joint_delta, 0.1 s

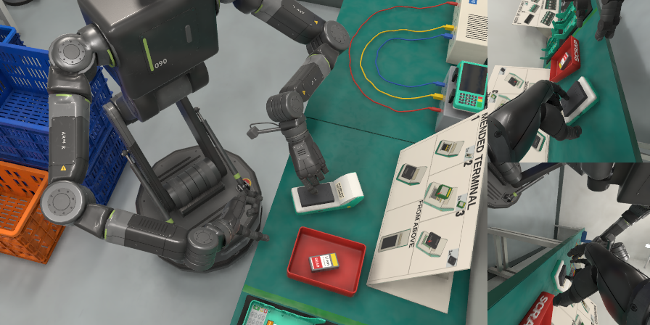R joints 64 37 -76 77 133 -65 -154, 483 -50 72, 37 73 -58, -89 46 1, 90, tips 15 -6 124, 24 100 125, 6 99 125, -10 40 66, -21 39 59. L joints 48 37 -64 117 19 -81 31, 472 135 55, 19 31 -93, -88 48 -2, 42, tips 15 -8 124, 15 -85 125, 6 -44 74, -10 -40 66, -21 -39 60. Torso joints 298. Base. Camera 896 -366 1140, -45 30 -84, 61 79 -4

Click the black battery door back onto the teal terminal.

R500500500500500500500501t500500500i499500500m500500500r500501500l500500500 L530470492451516503494501t500500500i501499500m500500500r500500500l500500500 B500500500
